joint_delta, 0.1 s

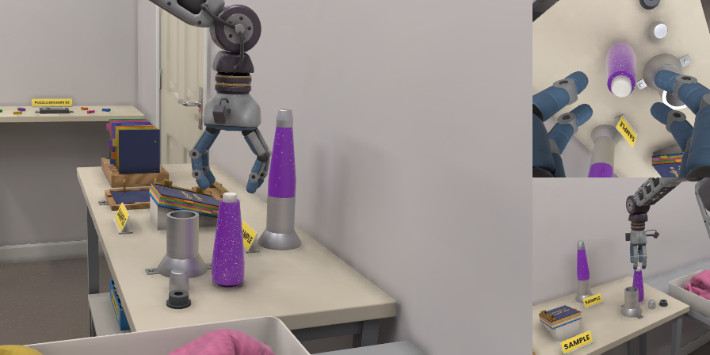R joints 8 24 95 0 61 -158, 842 -78 185, 0 0 -100, -87 50 0, 63, tips 19 -39 147, 18 40 146, -18 39 147, -18 -39 147. Torso joints 386. Camera 521 -1115 439, 34 91 -22, 94 -34 4

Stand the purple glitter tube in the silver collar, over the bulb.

R500515519500466500490t500506500i500494501m500494500r500506500
